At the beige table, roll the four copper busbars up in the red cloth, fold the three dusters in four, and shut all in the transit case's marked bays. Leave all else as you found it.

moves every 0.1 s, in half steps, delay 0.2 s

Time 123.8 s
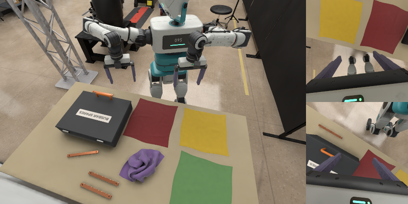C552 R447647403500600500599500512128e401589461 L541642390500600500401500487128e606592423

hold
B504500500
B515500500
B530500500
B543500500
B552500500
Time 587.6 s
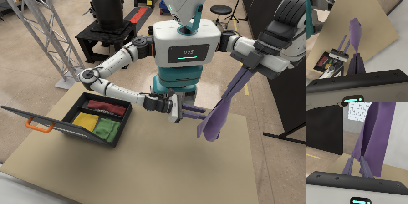C552 R555639336596528493493500400026e421609367 L557594324471594481557501418002e626579366

hold
hold
hold
hold
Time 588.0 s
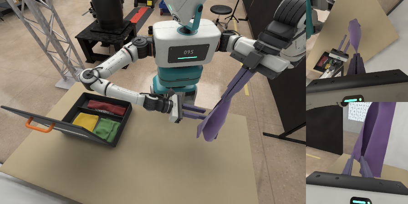C552 R556639336596528493493500400026e421609366 L557594324471594481557501418002e626579366

hold
hold
hold
hold
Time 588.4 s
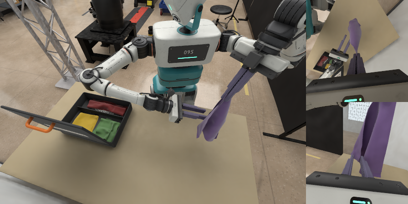C552 R556639336596528493493500400026e421609367 L557594324471594481557501418002e626579366

hold
hold
hold
hold
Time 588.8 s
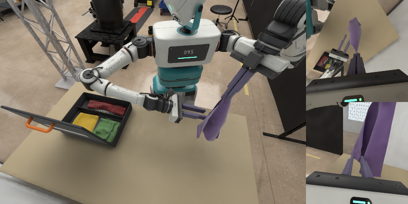C552 R556639336596528493493500400026e421609367 L557594324471594481557501418002e626579366

hold
hold
hold
hold
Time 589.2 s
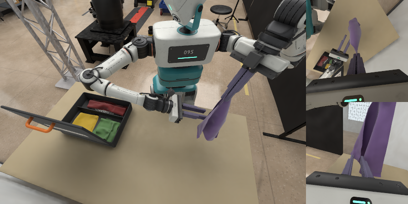C552 R556639336596528493493500400026e421609367 L557594324471594481557501418002e626579366

hold
hold
hold
hold
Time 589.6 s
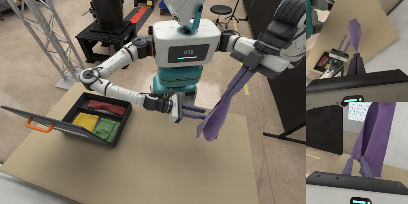C552 R556639336596528493493500400026e421609367 L557594324471594481557501418002e626579366

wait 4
R499500497500500500503
R502500494500500500507
R502500494
R502500494
hold
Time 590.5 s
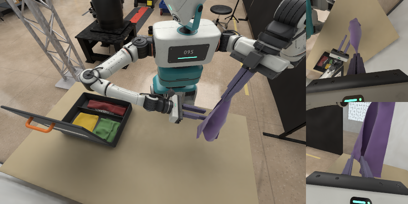C552 R556639336596528493493500400026e421609366 L557594324471594481557501418002e626579366

hold
hold
hold
hold
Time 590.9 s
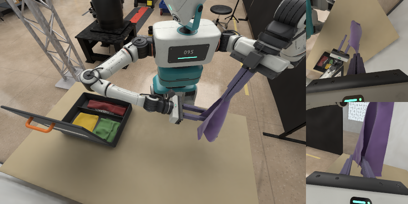C552 R556639335596528493493500400033e422609366 L557594324471594481557501418002e626579366

hold
hold
hold
hold
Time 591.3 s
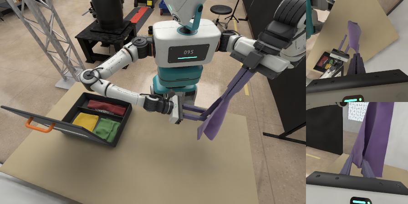C552 R556639335596528493493500400033e422609366 L557594324471594481557501418002e626579366

hold
hold
hold
hold
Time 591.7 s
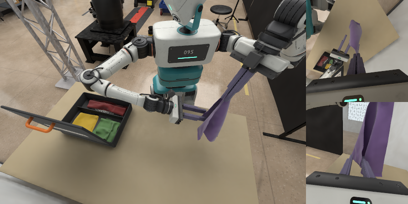C552 R556639335596528493493500400033e422609366 L557594324471594481557501418002e626579366

hold
hold
hold
hold
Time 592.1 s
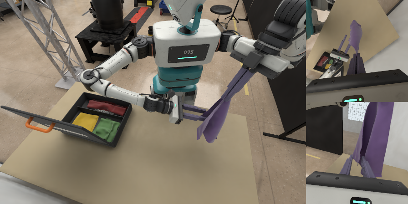C552 R556639335596528493493500400033e422609366 L557594324471594481557501418002e626579366

hold
hold
hold
hold
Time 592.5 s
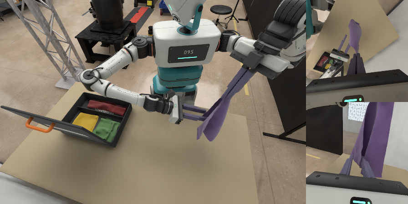C552 R556639335596528493493500400033e422609366 L557594324471594481557501418002e626579366

hold
hold
hold
hold
